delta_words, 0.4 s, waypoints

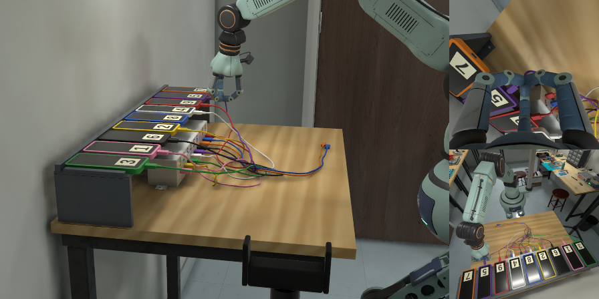R -6 369 1607, -14 97 19, 22 22 -95, 0, tips 0 -7 133, 7 5 133, -6 5 133. Base. Camera 474, 0 31 95, 100 -1 0

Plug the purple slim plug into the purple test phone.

R left 4 near 5 cw 7 open 12t500517486i480488479m522486478 B500500500
